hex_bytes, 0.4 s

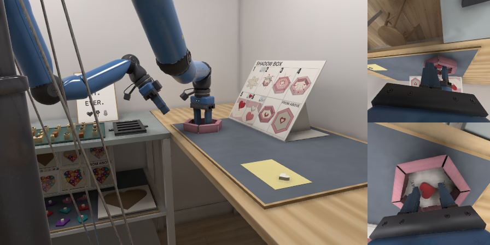R 69 283 1117, 0 100 0, -68 0 73, 47. L -81 204 1068, 57 82 -7, 13 0 99, 0. Base. Camera 307, -1 23 97, 100 4 0

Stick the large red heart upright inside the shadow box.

8008017AE800800800806800800800800800800FFF800800800
